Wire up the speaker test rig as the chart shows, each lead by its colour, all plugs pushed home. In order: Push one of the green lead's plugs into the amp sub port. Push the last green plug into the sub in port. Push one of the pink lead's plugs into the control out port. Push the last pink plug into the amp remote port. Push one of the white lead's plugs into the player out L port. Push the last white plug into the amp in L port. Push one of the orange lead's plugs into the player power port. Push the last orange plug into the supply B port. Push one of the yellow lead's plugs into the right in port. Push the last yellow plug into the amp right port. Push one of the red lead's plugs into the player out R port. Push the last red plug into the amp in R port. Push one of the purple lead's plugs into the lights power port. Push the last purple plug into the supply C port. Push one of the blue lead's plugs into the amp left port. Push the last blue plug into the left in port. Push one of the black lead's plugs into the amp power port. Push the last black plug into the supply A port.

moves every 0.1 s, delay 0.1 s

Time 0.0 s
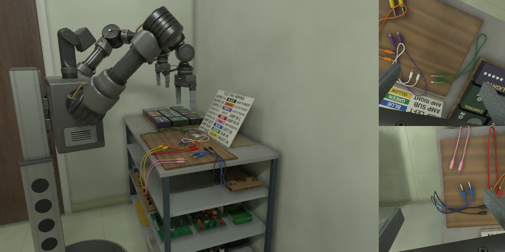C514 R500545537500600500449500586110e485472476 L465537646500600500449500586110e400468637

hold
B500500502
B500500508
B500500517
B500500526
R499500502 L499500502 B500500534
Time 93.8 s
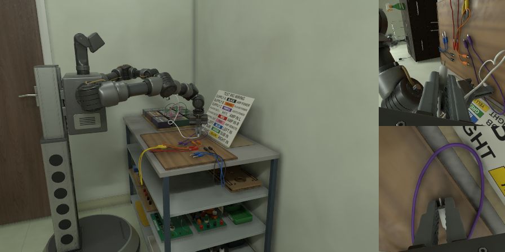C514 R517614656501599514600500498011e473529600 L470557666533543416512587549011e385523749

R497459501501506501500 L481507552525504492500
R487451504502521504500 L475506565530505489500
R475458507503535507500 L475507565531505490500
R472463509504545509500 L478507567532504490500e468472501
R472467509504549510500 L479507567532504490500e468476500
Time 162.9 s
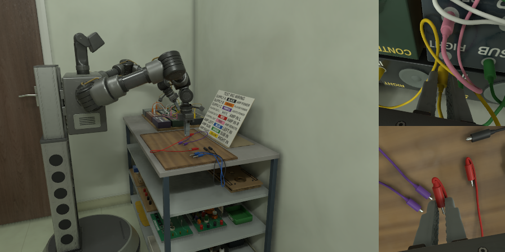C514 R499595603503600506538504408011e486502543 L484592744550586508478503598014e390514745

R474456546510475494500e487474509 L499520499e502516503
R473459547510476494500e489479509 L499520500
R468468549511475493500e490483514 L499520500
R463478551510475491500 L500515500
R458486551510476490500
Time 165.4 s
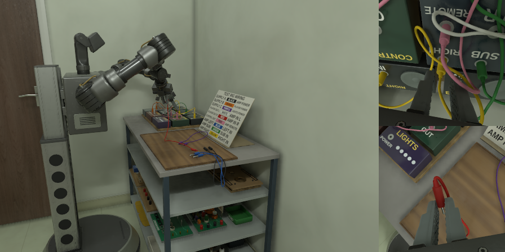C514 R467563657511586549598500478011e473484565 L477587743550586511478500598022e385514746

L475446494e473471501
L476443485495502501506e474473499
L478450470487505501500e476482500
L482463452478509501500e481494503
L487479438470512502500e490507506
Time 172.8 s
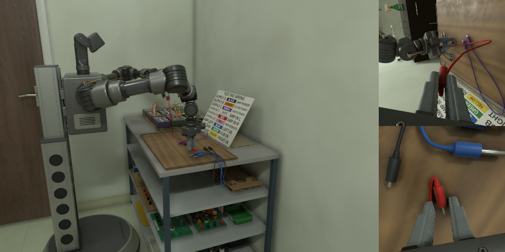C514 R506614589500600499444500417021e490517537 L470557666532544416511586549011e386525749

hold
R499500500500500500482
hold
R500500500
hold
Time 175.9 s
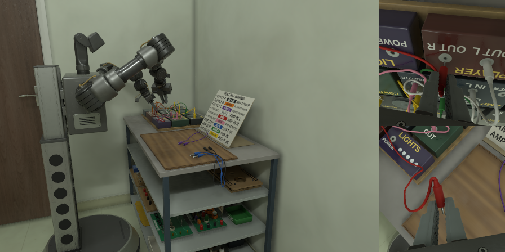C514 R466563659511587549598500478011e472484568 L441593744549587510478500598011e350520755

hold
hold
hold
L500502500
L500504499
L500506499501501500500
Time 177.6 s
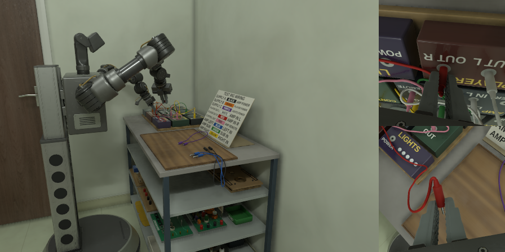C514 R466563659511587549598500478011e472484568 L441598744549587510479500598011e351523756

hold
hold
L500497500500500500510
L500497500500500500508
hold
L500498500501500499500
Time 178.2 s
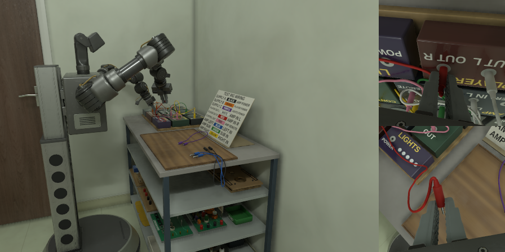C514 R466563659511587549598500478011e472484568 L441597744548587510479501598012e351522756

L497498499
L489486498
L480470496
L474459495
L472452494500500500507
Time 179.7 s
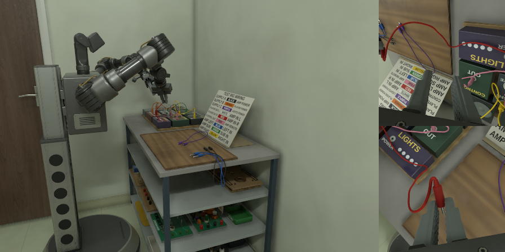C514 R466563659511587549598500478011e472484568 L444555704543574448500558582028e351512754

L532496439472510501500e545521497
L528503443479508500500
L523512447487504500500
L518517453
L509512471498500499500
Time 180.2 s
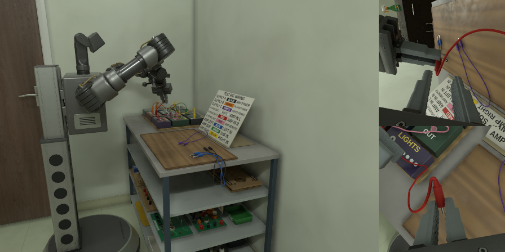C514 R466563659511587549598500478011e472484568 L461556674532545417511586550028e374521752

L503505489
hold
L499500500499500500500
hold
L501501498
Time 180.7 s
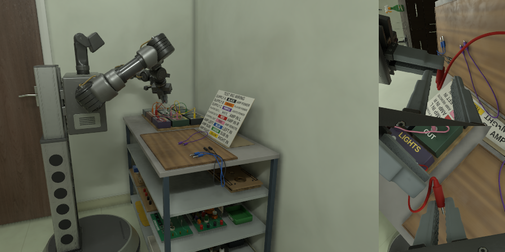C514 R466563659511587549598500478011e472484568 L463559667533543416511587549028e380524751

R500501499502500500500 L506503493
R500501499504500499500 L511505488e515497493
L511505488e515498493
L507503492
L502501496
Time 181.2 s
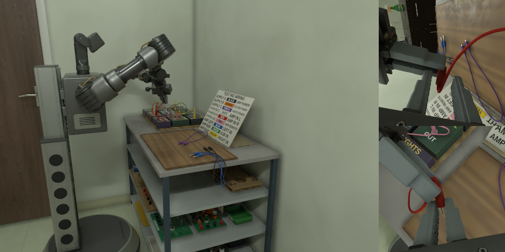C514 R466563659512585552597500478011e473485566 L467560663532543416511587548028e384523749

R499500501
hold
L501500500500500500491
hold
hold
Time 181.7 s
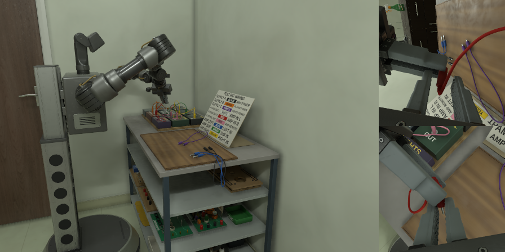C514 R466563659512585552598500478011e474485566 L468561662533543416511587548028e385524749

L499500500
L499500500500500500481
hold
hold
hold
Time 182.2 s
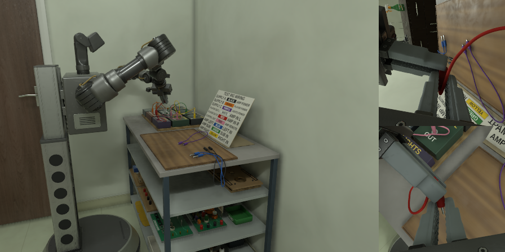C514 R466563659511585552598500478011e474485566 L468561662532543416512587548011e385524749

hold
hold
R500499500500500500517
hold
hold
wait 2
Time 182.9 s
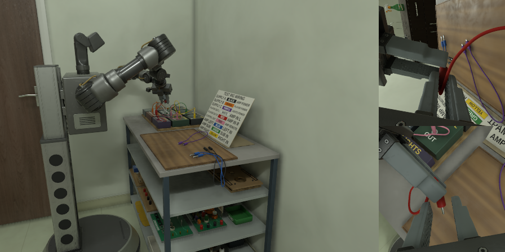C514 R466563659511585552598500478028e473485566 L468561662533543416511587548011e385524749

hold
R499494495 L501496506
R497482488 L504490518501501500500
R501487477497502501500 L504491535509502497500
R511510466492505504500 L501498552521503493500
R519532460488507506497 L498505563530504489500e483460497
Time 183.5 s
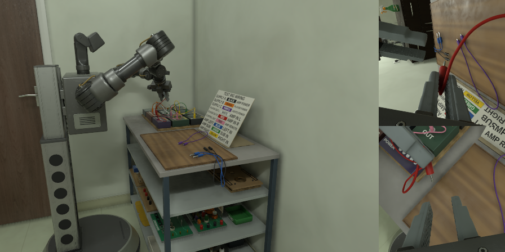C514 R467559652512587549597501476028e473482561 L468558673532549419515582556011e383521749

R523542459486508506500 L498508569534505488500e483457494
R523544459485509506500 L498509571536506488500e485460492
R522542459485509506500 L497508571537505488500e486467492
R521541459485509506500e509515499 L498506571535503489500e485475494
R521542458486509506500e509517500 L499505572531500491500e485489500
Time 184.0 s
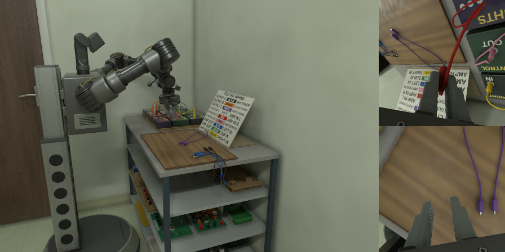C514 R479581631507597524592503461025e479490557 L466562708540581457533531589011e375502746

R521541459486508506497 L499506571523493494500
R521541460486508506500 L500506570515484497500
R516532469488507505500 L501512565509477498500e492514508
R508516484 L500524555504473500500
R502503496 L499536539501474500500
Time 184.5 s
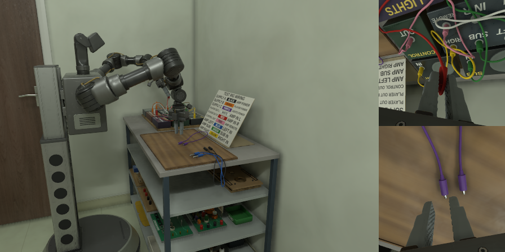C514 R489600613499600500586501448022e484500558 L465567743550586493511501599011e368502748

L499545521501477500500
L500549508501483500500
L500549502501489500500
L500538500500494499500e505516503
L499519500
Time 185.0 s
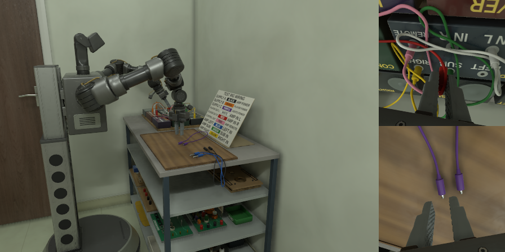C514 R489600613500600500586500448022e484501558 L464590751549587510480500598011e371514751

L499504500
hold
hold
hold
hold
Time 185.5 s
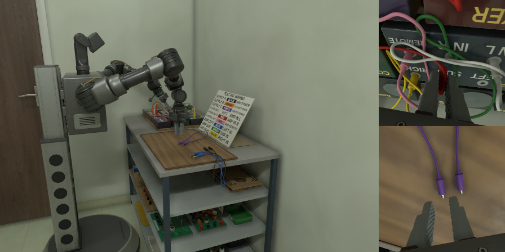C514 R489600613500600500586500448022e484501558 L464592751550586510479501598011e371516752

L500499499
hold
hold
hold
R499514498500504500500 L498502504
R497526497500507500500 L496504509501499501500e498506502
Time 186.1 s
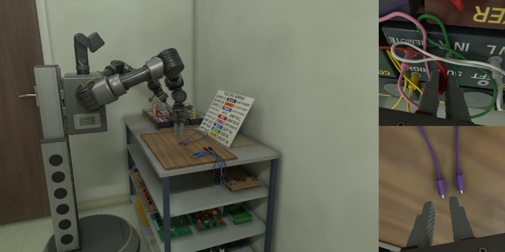C514 R489600613500600500586500448022e484501558 L464592751550586510479501598011e371516752

R497529497500506500500 L495503512e496508503
R499522499 L496501511e495507503
R499517499 L496500508
R500513499500500499497 L497499503
R500508499 L500498494
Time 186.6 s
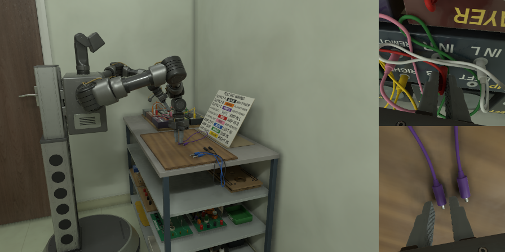C514 R489612612500600500581500442022e487509559 L462594756549587511478500598011e369519753

R500503500 L502498489
L502499491
hold
hold
R500499500500500500481
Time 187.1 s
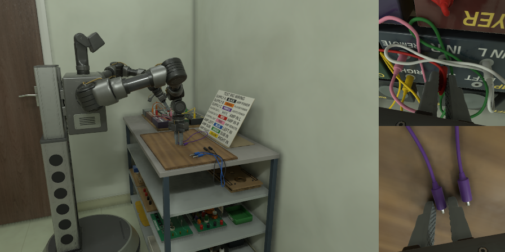C514 R489614612500600500581500442019e487511560 L463593753549587511478500598011e369518753

hold
hold
hold
hold
hold
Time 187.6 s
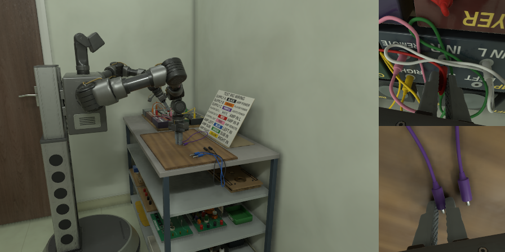C514 R489614612500600500581500442012e487510560 L463593753549587511478500598011e369518753

R500480501 L500501499
R498459504501499500500 L500502499500501499500
R493448514505497499500 L499504499
R488448525508493497500e486466495 L498505500
R486449533511491496500e485467497
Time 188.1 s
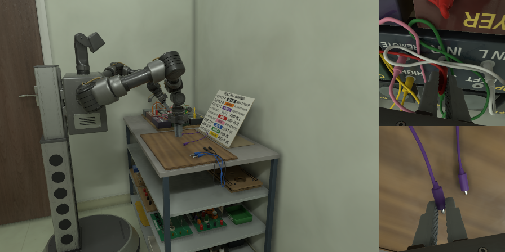C514 R487601614501600503583501444012e485502557 L463594753550586511479500598011e369519753

R484450538513490495500
R481453540514489495500
R477457542514489495500
R470468544513489494500
R465478548513489493500
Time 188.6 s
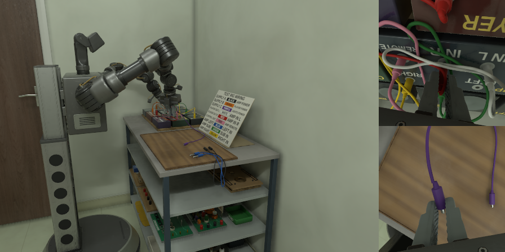C514 R477575633507596526592505460012e478488556 L462595753550586511479500598011e369520753

R475479552514489492500e491493522
R490476553514490492500
R500482535509494495500
hold
hold
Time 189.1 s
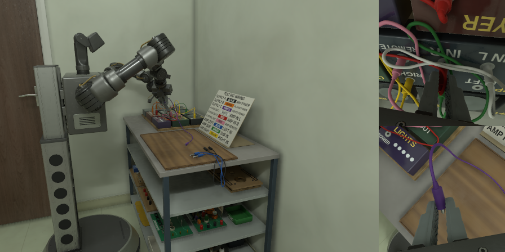C514 R467564657511587547597500477012e473484566 L462595753550586511479500598011e369519753

R501500499
hold
L500501500
hold
L500505500
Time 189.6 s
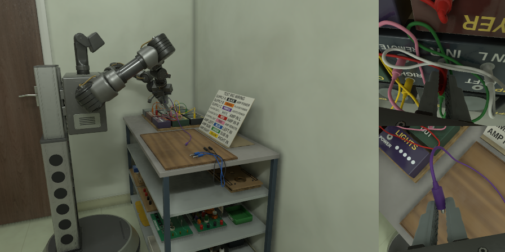C514 R467564657511587548597500477012e473485566 L462595753550586511479500598011e369519753

L500513500
L500517500
L500515500
L500513500
hold
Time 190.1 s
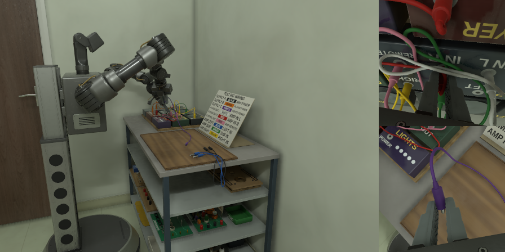C514 R467564657511587548597500477012e473485566 L462597753551585511479499598011e369521753

L500507500
L500501500
L500498500
L500497500
hold
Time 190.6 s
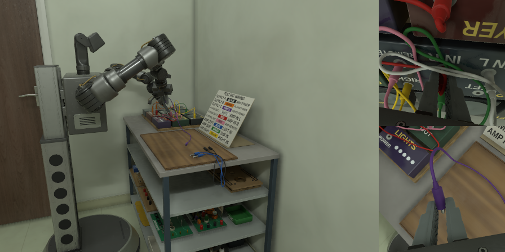C514 R467564657511587548597500477012e473485566 L463597753550586510479500598011e369521753

hold
hold
L500497499500500500510
L500497499500500500508
hold
hold
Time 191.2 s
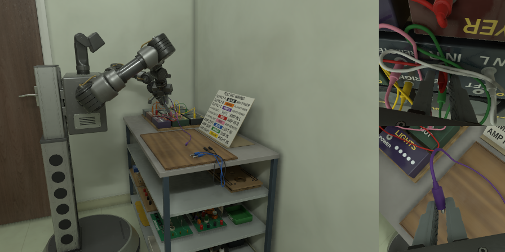C514 R467564657511587548597500477012e473485566 L463597753549586510479500598020e369521753

L494494499
L485480498
L478467497e475487503
L474462495e473485502
L475456495500500500506e474482500
